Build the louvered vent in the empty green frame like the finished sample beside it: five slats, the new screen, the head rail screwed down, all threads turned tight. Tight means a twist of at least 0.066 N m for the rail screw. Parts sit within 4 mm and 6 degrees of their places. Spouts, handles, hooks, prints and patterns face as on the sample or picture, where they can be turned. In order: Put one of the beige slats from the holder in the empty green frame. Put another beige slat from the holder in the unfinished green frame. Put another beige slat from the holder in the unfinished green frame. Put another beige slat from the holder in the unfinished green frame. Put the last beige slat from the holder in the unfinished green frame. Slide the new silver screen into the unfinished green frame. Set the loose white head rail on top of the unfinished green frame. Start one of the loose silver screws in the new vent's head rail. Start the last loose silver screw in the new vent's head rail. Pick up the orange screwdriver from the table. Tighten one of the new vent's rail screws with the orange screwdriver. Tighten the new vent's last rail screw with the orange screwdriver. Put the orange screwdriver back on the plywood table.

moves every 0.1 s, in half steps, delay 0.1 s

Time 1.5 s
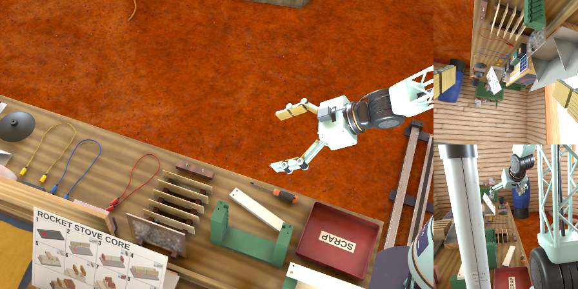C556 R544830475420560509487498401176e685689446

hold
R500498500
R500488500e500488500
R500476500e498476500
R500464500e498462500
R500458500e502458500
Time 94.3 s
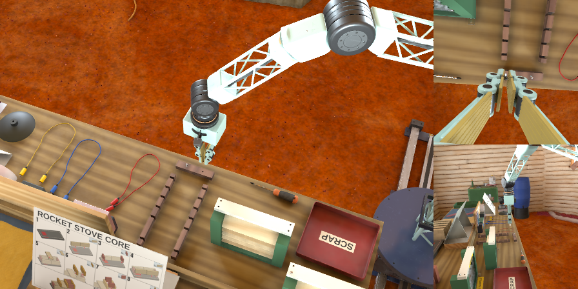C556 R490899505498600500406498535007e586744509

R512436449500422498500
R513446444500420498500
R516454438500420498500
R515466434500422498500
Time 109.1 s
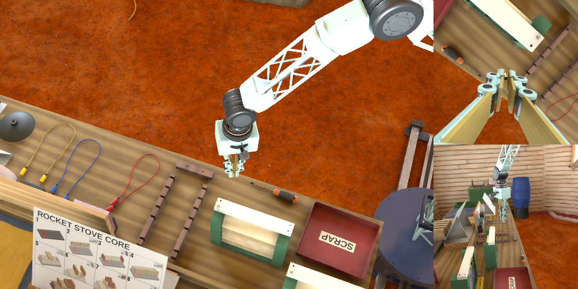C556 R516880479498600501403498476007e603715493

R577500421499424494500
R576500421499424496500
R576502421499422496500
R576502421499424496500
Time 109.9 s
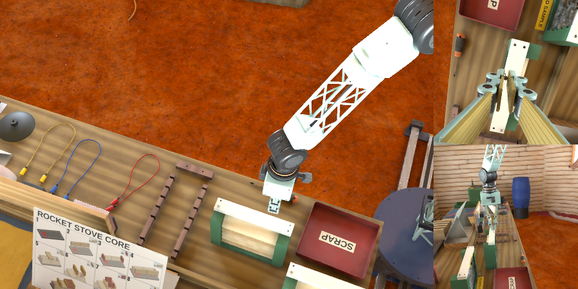C556 R546880447499600501474501404007e618703470

R549542451497460496500
R527540472497480496500
R508520490
R500504500
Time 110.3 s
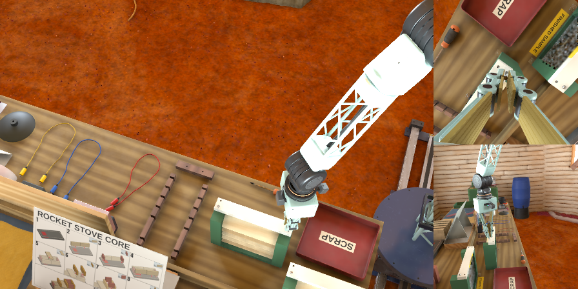C556 R559887435499600501513502401007e620705462

hold
hold
R500500500
hold
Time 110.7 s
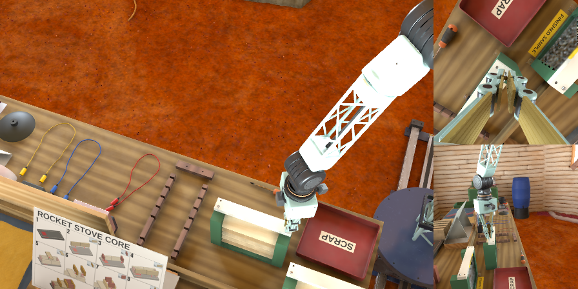C556 R559887435500600500513500401007e619705462

hold
R500502502
R501504504
R500510502
R500512500
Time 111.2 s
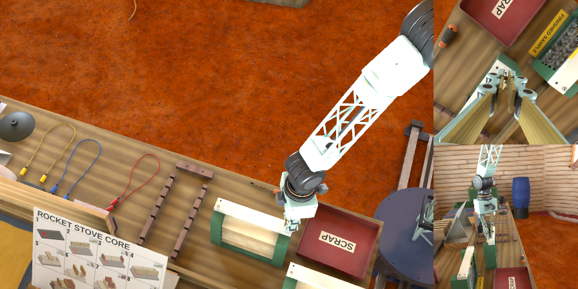C556 R559888435500600500513500401007e619705462

R500510500
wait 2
R500506500
R500502500
R500500500
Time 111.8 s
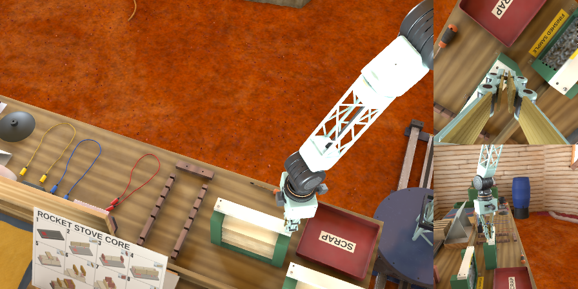C556 R559888435500600500513500401007e619706462

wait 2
R500502500
R500504500
R500506500
hold
R500508500
hold
R500506500
hold
R500506502
R502506502
R502506500
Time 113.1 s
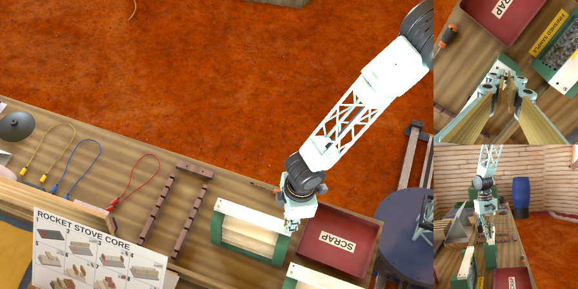C556 R559888435500600500513500401007e619706462

R502506498
hold
R500508498
R498506498
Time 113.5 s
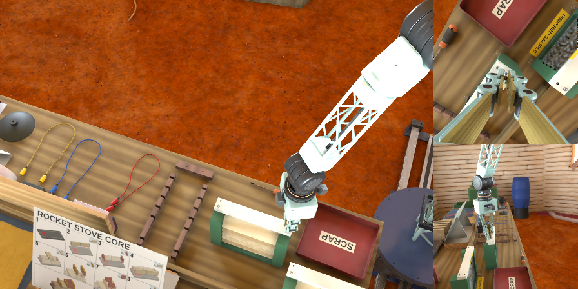C556 R559888435500600501513501401007e619706462

hold
R498506500
R496506503
R497506505
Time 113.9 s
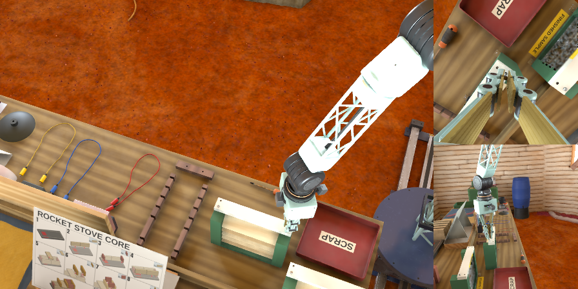C556 R559888435500600501513501401007e619706462

R499506504
R503506504500500500500
hold
R505506503
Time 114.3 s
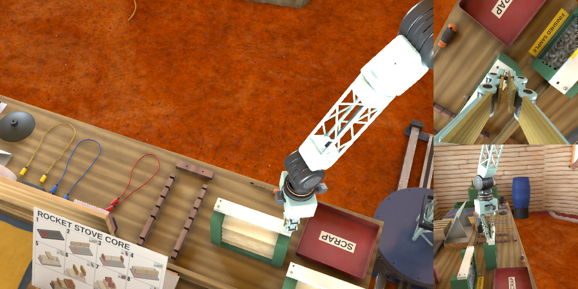C556 R558888435500600500513500401007e619706463

R506508501
hold
R505506497
R505506495
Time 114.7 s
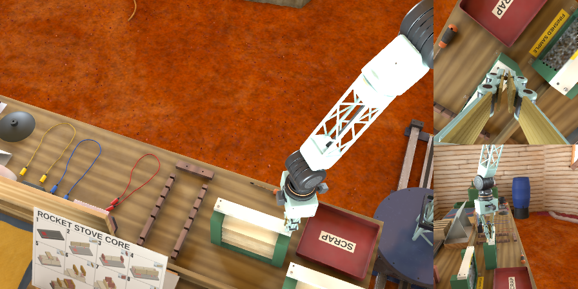C556 R559888436499600500513500401007e619705463

R505506495
R501508496
R497508496
hold
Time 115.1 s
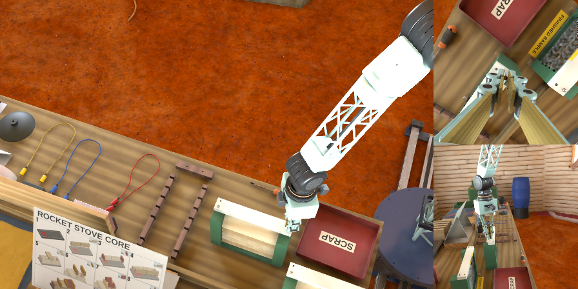C556 R560888435500600500513500401007e619706462

R496506499
R495506497
R493506497
R491506498
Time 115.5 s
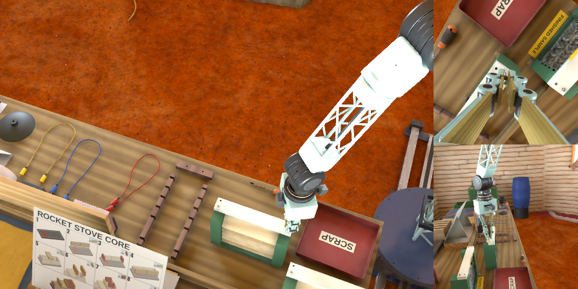C556 R559888435500600500513500401007e619706462

R494506501
R496506501
hold
R500506498
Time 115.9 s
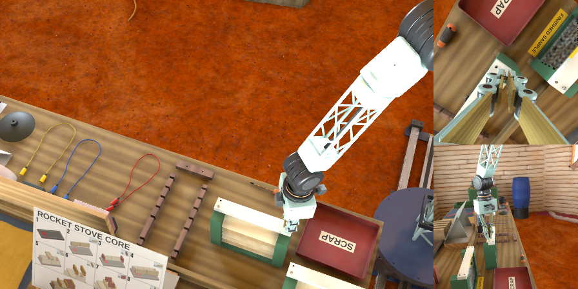C556 R558889435500600500513500401007e618706462

hold
R502502500
R500504500
R500506500
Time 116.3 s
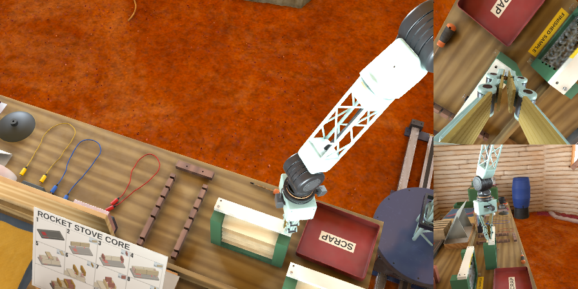C556 R558890434500600500513500401007e618707461

R500506500
R500506500
R500506500
R500506500
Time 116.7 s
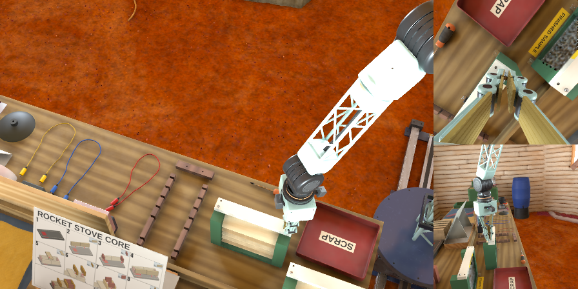C556 R558891434500600500513500401007e618708461

R500506500
R498506500
R500506500
R500506500
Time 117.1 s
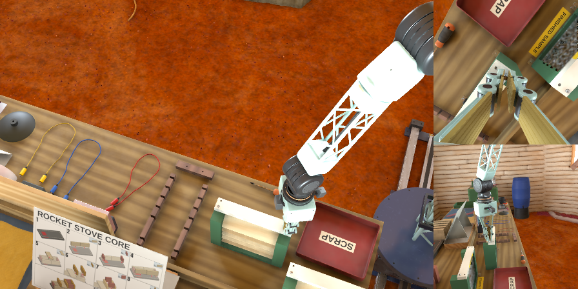C556 R558892434500600500513500401007e617709461

R500506500
R500506500
R500508498
R500508498
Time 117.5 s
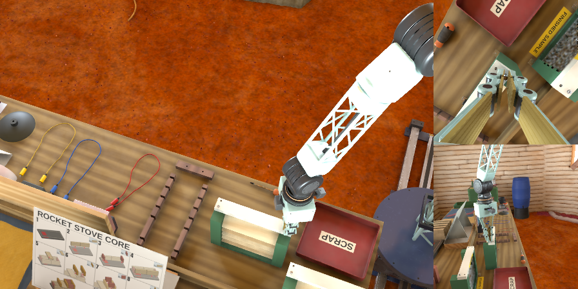C556 R558893435500600500513500401007e616709461

R500506500
R500506500
R500506500
hold
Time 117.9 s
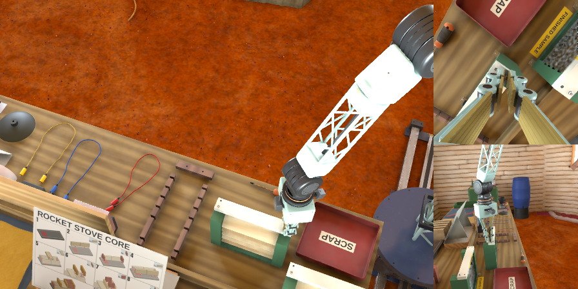C556 R558895435500600500513500401007e616710461

R500504500502500500500
R500504500
R500506500
hold
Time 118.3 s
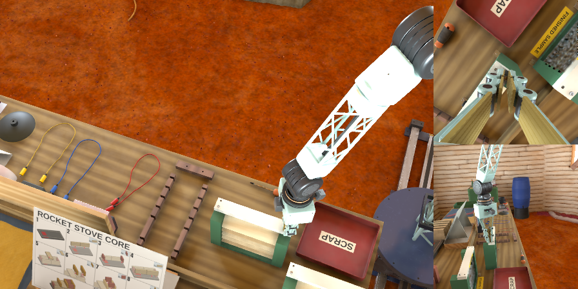C556 R558895435500600501513501401007e616711460

R500508500
R500508502
hold
hold
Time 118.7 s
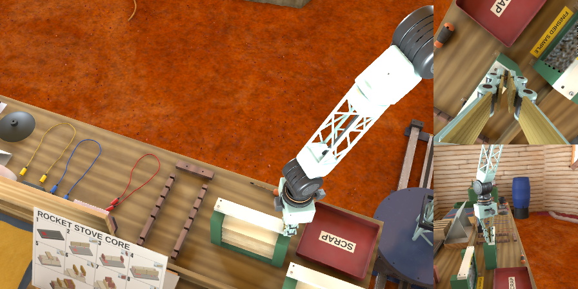C556 R558895435500600501513501401007e616711460

R500506502500500498500
R500500500500500500500
hold
hold
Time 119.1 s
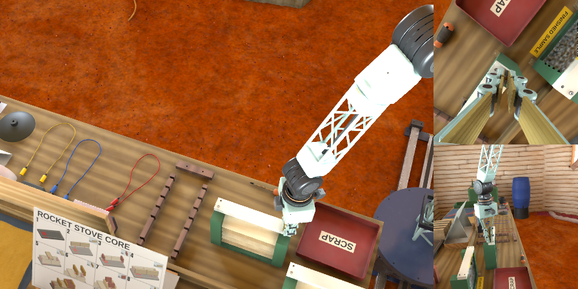C556 R558895435499600500513500401007e616710461

hold
hold
hold
R502500502
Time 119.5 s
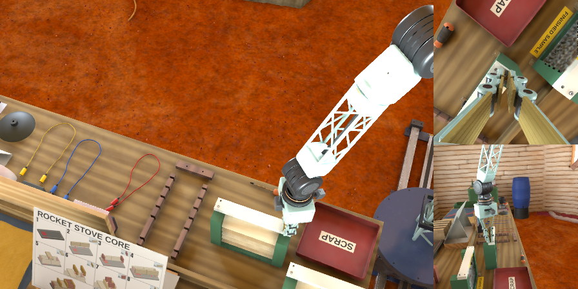C556 R558895435500600500513500401007e616711461

R505500503500506500500
R505500503500534500500
R502500502500566498500
R500506500500582498500
